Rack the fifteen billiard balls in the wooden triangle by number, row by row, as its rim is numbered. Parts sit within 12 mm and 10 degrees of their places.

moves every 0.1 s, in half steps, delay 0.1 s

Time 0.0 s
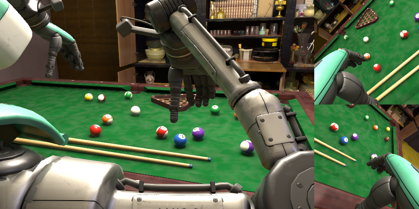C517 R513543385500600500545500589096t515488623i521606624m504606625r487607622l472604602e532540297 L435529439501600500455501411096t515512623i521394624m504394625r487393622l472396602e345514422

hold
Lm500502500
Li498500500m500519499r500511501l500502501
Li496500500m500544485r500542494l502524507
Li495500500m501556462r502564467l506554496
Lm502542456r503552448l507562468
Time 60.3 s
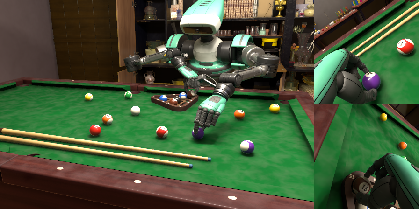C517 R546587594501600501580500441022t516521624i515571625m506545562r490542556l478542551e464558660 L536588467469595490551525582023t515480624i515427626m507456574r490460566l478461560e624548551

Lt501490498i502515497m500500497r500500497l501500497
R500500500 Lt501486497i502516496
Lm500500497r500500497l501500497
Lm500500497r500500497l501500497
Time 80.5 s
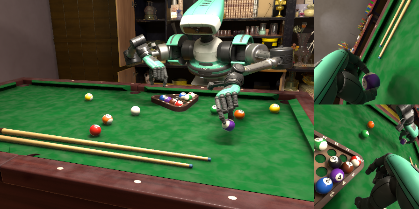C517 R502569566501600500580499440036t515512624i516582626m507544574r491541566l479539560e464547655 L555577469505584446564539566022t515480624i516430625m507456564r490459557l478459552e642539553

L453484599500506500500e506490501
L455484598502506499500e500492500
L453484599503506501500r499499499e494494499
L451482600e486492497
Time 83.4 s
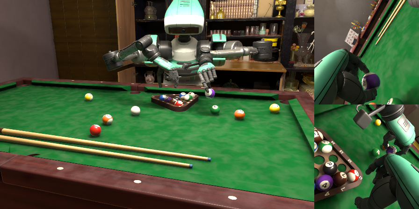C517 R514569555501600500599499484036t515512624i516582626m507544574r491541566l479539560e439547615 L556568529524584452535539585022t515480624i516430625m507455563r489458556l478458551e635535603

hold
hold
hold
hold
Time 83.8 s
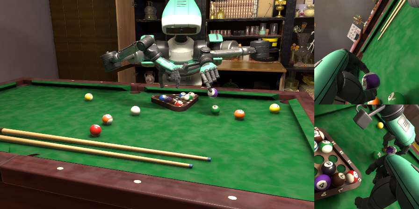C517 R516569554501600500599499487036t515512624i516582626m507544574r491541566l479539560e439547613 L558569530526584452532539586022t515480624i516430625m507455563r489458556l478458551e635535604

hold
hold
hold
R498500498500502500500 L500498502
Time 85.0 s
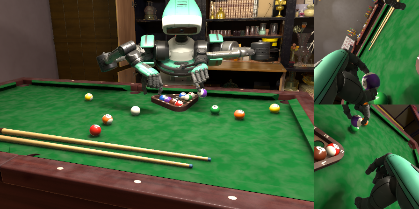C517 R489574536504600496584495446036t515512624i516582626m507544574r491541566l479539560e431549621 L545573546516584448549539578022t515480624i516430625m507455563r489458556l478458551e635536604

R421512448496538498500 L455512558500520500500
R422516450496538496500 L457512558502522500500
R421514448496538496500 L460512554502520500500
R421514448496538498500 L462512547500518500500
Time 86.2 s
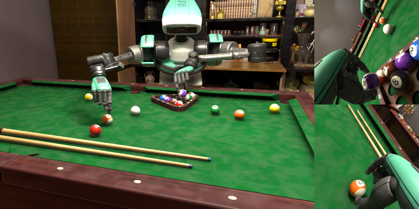C517 R449583509505599488532487406036t515512624i516582626m507544574r491541566l479539560e432550620 L529578565503584446567538563022t516480624i516430625m507455563r489458556l478458551e630538601

hold
hold
R502510502t500503500i499497500 L500508502
R502522500t500505500i499495500e498502500 L500516502500502500500
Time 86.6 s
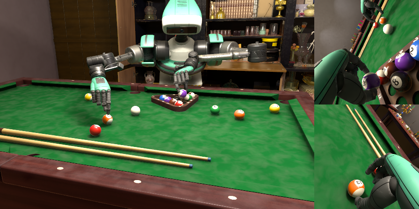C517 R449583509504599488531487406036t515512624i515581626m507544574r491541566l479539560e432550620 L529578565503584446567539563022t516480624i516430625m507455563r489458556l478458551e630539601

R502528500 L500526502
R500524498t500504500i500495500 L500528500
R500520500t500504500i500494500 L500528502500500502500
R500514500t500504500i500494500 L500526502
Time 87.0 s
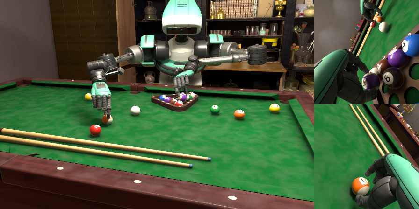C517 R449589509505599488531487406026t515518624i515574626m507544574r491541566l479539560e432551620 L529585565502584446567539563022t516480624i516430625m507455563r489458556l478458551e630542601

R502506500t500504500i500494500 L500522502
Rt500504500i500499500 L500518500e498502498
R500500500i501494499m500500499l500500499 L500512500
Rt501510498i502489497m500500497r499500497l500500498 L500508500
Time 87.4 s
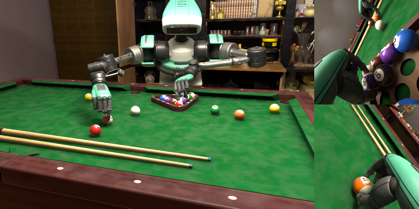C517 R450590509504599488531487406024t515519625i515572626m507544574r491541566l479539560e432552620 L529588565502584446567539563022t516480624i516430625m507455563r489458556l478458551e630544601

Rt501514497i502484496l501500497
Ri501486497m500500497
Rt501516497i501486497m500500497r500500497l501501497
Rt501515497m500500497
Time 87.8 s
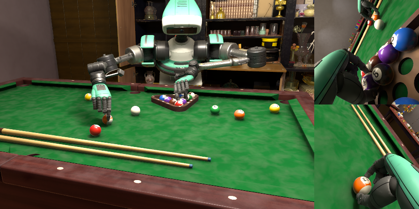C517 R449590509504599488531487406022t515520624i515570625m507544570r490540563l479539557e432552620 L529589565502584446567539563022t516480624i516430625m507455563r489458556l478458551e630544601

R500496502m500500497r500500497l500500498 Lt500489498i501511498
R500478502m500500497r500500497l500500498 L500500502t500496499i500504499
R504456504 Lt500501500i500499500
R521436516500496500500m500500497r500501497l500501498 Lt500501500i500499500
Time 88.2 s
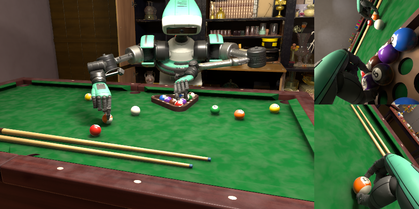C517 R450586509504599488532487406022t515520624i514570625m507544567r490540559l479540554e432550620 L529589565502584446567539563024t516481624i515429626m507455563r489458556l478458551e630544601

R541432533502494500500 L500496502t500502500i500498500
R562446547500492500500m500500497r500501498l500501498 L504482504t500502500i500498500
R577468558500490500500e472490530 L510468501502500500500t500505500i500493500m500500502r500501501l500501501
R584486563500490500500 L527462488510498501500t500507500i500491500m500501505r501503503l500500503
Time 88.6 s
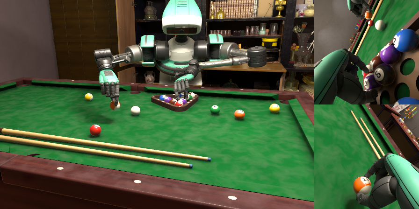C517 R461575518505599488537487408022t515520624i514570625m507544564r490541557l478541552e427548625 L530586565502584446567538563028t516483624i515426626m507455563r490458556l478458551e631543602

R586494565502490498500m500501499r500501499l500501499 L540460471518496502500t500505500m500502507r500502506l501502505
R588500565502490498500 L548468456527494506500m500501507r500501505l501501503
R586500565502490498500 L552480445531492507500m499500506l501502504
R586498565500490500500 L551490441533492507500r500500502e530480526
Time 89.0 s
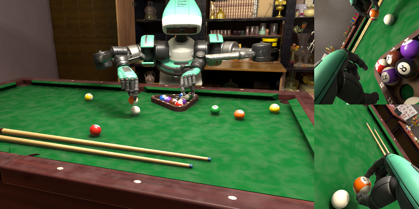C517 R479575532506599489543487411023t515520624i514570625m507545563r490542556l478542551e423548629 L540580557501592462563529572036t516488624i515419626m507457572r490460562l479460556e640538608

R586498565500490500500 L551494439535492509500r500500502l501501503
R586498565502490500500 L551496439535492509500t499500500m500500501r500500502l500500502
R586500565502490500500e503498494 L551498439535492507500r500500502
R588498563502490498500e505496490 L551498439535492507500r500500502l500500501
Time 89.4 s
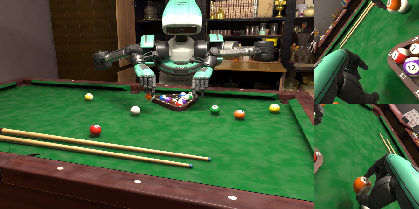C517 R497575546506599489549488414023t515520624i514570625m507545563r490542556l478542551e423548630 L550579545497599486558513580036t515489624i515419626m506456574r490460565l479461559e643535610

R586498565502490498500 L549500442535492509500
R586496565500490500500 L549502442533492509500
R586498565500490500500 L547506444533494507500
R586500565502490500500 L536512457529494506500
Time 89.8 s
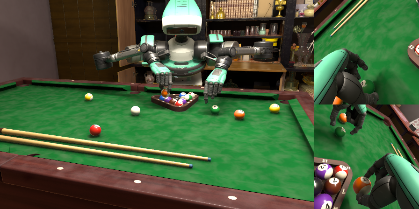C517 R515575559507599490555488417023t515520624i514570625m507545563r490542556l478542551e426549626 L560580534491599510554496584036t515489624i515419626m506456574r490460566l479461560e640537608

R584500563502490500500 L526518470520496504500
R577502558500490500500e531500467 L513512485510498503500
R566504551500492500500e530500471
R549512538500494498500e522504480
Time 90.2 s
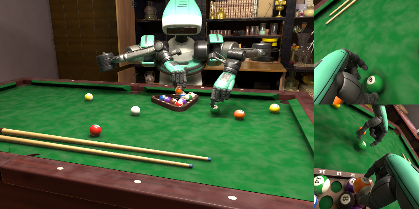C517 R531576571508599491560488421023t515520624i514570625m507545563r490542556l478542551e432549619 L564582530488597520552489585036t515489624i515419626m506456574r490460566l479461560e637538606

R532518525500494498500 L500500502
R515514513
hold
hold
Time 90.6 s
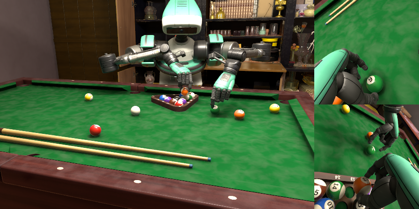C517 R536578575509599491562488423023t515520624i514570625m507545563r490542556l478542551e434551617 L564582530488597520552489585036t515489624i515419626m506456574r490460566l479461560e637538606

hold
hold
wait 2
R500500500
hold
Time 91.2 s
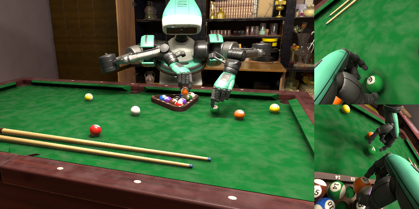C517 R535578575509599491562488423023t515520624i514570625m507545563r490542556l478542551e434551617 L564582530488597520552489585036t515489624i515419626m506456574r490460566l479461560e637538606

hold
R500498500
hold
R500502500 L500504500t500495500i499505500
R500510502500500502500 L502514502
R500520502 L502524504t500495500i500505500e502502502
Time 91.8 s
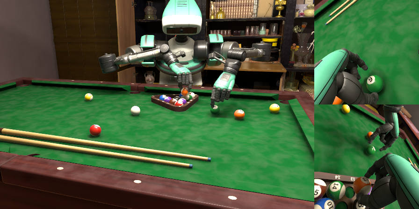C517 R535580575509599492562488423023t515520624i514570625m507545563r490542556l478542551e434551618 L564584530488597520552489585031t515485624i515422626m506456574r490460566l479461560e637539606

R502524500 L502526504t500496500i500506500
R502526500 L500520502t500496500i500506500
R500526502 L500516504i500506500
R500524502 L500510502t500496500i500507499
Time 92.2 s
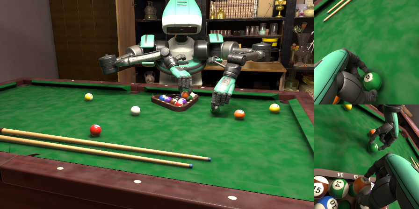C517 R536585575508599492562488423023t515520624i514570625m507545563r490542556l478542551e434554618 L564588531488597520552489585025t515481624i515427626m506456574r490460566l479461560e638539606

R500518500498502500500 Lt500501500i500502499
R500514500 Lt501495500i501506499l500500499
R500510500t500515497r499501499 Lt501489498i501510498m500500497r500500497l501500497
R500506500 Lt501484497i502514497
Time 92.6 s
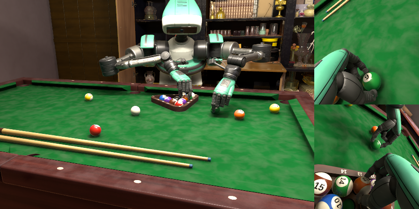C517 R536588575508599491562488422023t515520624i514570625m507545563r490542556l478542551e434555619 L564589531488597520552489585024t515482624i515430625m506456574r490460566l478461559e638540606

Lm500500497r500500497
Li502514497m500500497r500500497l501499497
Lm500500497
Lm500500497r500500497
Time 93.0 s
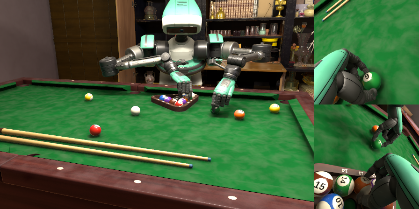C517 R536589575508599491562488422023t514520624i514570625m507545563r489543556l478542551e434555619 L564589531488597520552489585022t515480624i516430625m506456569r490460561l479460555e638540606

Rt500507499i501493499 L498492502m500500497r500499497l500500498
R500500502t501500500i500499500 L498478504
Rt500499500i500501500 L491462513m500500497r500499497l500500498
R500498502t500498500i500501500 L478454530
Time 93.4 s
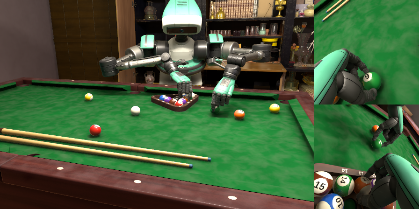C517 R536589575508599491562488422024t515519624i514571626m507545563r489543556l478542551e434556619 L564586531488597520552489585022t515480624i516430625m506456566r490460559l479460553e638539606

R498486502t500498500i500502500 L464458549500502500500
R496472502t500497500i500503500 L455472564502506500500m500499498r500499499l500499499
R480458506t500493500i500509500m500499504r500499504l500499503 L452484570502508500500e506484505
R457448512502498496500i500509500m500499506 L450492572500506500500
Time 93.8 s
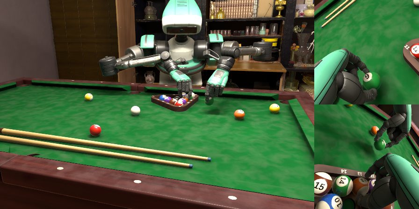C517 R535586575508599491562488422028t515517624i514574625m507545563r489543556l478542551e433554619 L556580542489597521554489583022t515480624i516430625m506456563r490459557l479460552e640535608

R427454516501498492500r500498507l501498506e435472566 L448494573500506500500r499499499l500499499
R405468518501498490500i501502500m499500506r500500504l501499503e422472597 L448494573500506500500
R393484521501498490500m499500506r500501504l500500503e422476619 L448496575500506500500
R391496521503498490500r500500502l500500502e429476630 L448498575502506500500
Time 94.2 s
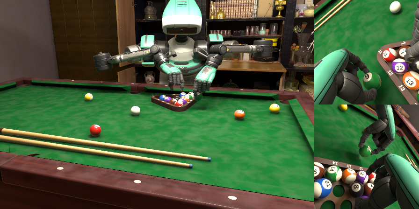C517 R519577578514599491562485423037t514511624i515582626m506544570r490541562l478540556e418548638 L545579557490597520558489581023t515480624i516430625m506455563r490458556l478458551e639533608

R389500521503496490500r500500502 L448498573502508500500
R389500519503496490500 L450496570502508500500
R389498519501498488500r500499501l501500501 L450494572500506500500
R389500521501498488500l501500501 L452498572500506500500t503485498r500499500
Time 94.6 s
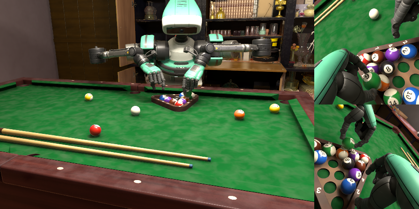C517 R497577582522597493562481424037t515511624i515582626m506544574r490542564l478540558e410541665 L535578572491597522562488578023t514480624i516430625m506455563r490458556l478458551e636532605

R389500521501496490500r500499501 L455498564500506502500
R391500519503496490500r500499501 L461496556502506502500e475488486
R391500521503496490500l500499501e510484569 L468496545
R391500521501496490500 L475498536500504500500
